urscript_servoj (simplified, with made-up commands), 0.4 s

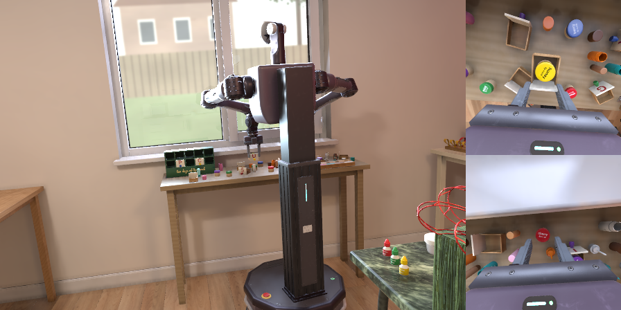R joints 74 68 -101 98 -53 -18 126, 487 -362 73, 25 -4 -97, -17 -99 0, 46. L joints 82 14 -103 89 -75 -8 155, 439 10 103, 1 0 -100, -17 -99 0, 51. Torso joints 769. Base. Camera -1496 730 481, 94 -28 -17, -30 -95 -7
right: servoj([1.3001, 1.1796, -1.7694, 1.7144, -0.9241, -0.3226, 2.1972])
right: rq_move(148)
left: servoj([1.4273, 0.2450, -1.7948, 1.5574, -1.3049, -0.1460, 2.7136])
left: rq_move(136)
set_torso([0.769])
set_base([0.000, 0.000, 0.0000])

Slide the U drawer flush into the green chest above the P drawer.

right: servoj([1.3000, 1.1821, -1.7693, 1.7138, -0.9222, -0.3207, 2.1948])
left: servoj([1.4731, 0.5937, -1.8139, 1.7615, -1.2925, -0.1435, 2.5628])
left: rq_move(155)
set_base([0.000, 0.000, 0.0002])
